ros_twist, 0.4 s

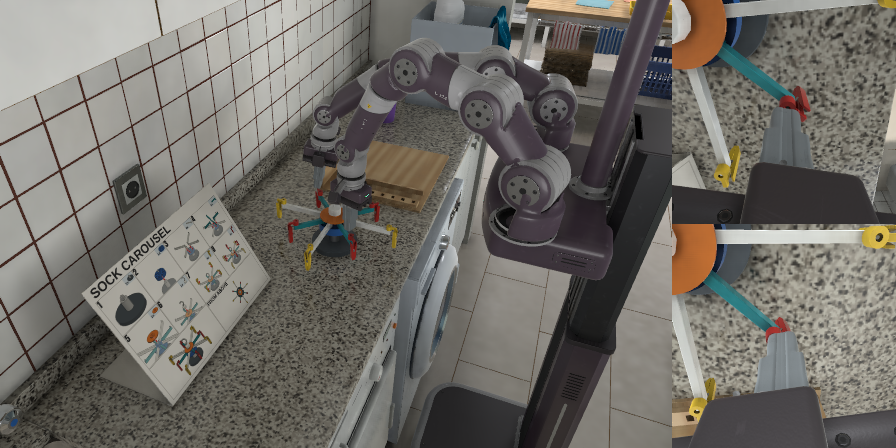R 626 -83 141, 12 3 -99, 98 18 12, 0. L 467 75 145, 0 0 -100, -96 28 0, 0. Base. Camera 82 1124 971, 30 -75 -59, -93 -38 0

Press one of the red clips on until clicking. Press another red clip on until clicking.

right_twist: {linear: {x: 0.002, y: -0.001, z: -0.012}, angular: {x: 0.00, y: 0.00, z: 0.00}}
right_gripper: {position: 0.000}
left_twist: {linear: {x: -0.001, y: -0.001, z: -0.014}, angular: {x: 0.00, y: 0.00, z: 0.02}}
left_gripper: {position: 0.000}
cmd_vel: {linear: {x: 0.000, y: 0.000}, angular: {z: 0.000}}
